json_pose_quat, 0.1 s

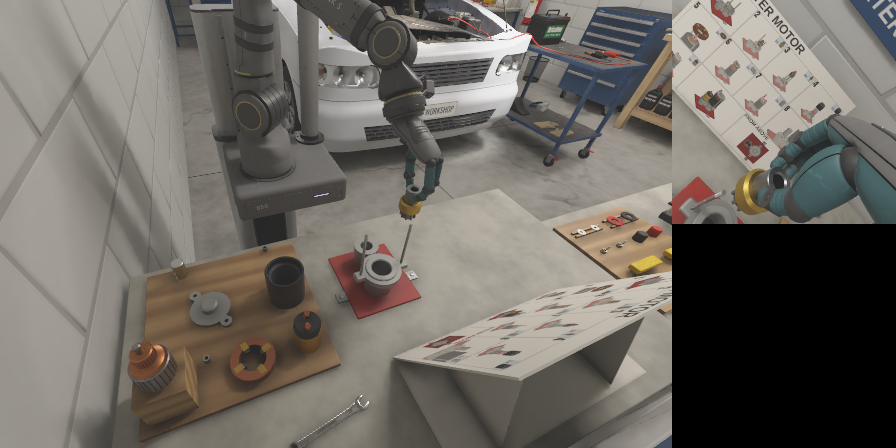R 451 182 1077, 0 0 -100, 100 6 0, 18, tips 13 24 104, 17 54 105, 3 56 106. Base. Camera 799 -112 1379, -68 30 -67, 37 93 4
{"arm": {"position": [0.451, 0.182, 1.077], "rotation": [0.002, -0.684, -0.729, -0.002], "gripper": 0.018, "thumb": [0.013, 0.024, 0.104], "index": [0.017, 0.054, 0.105], "middle": [0.003, 0.056, 0.106]}, "base": [0.000, 0.000, 0.000]}

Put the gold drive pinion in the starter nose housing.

{"arm": {"position": [0.451, 0.162, 1.053], "rotation": [0.001, -0.687, -0.726, -0.001], "gripper": 0.004, "thumb": [0.014, 0.041, 0.099], "index": [0.017, 0.044, 0.102], "middle": [0.003, 0.049, 0.103]}, "base": [0.000, 0.000, 0.001]}
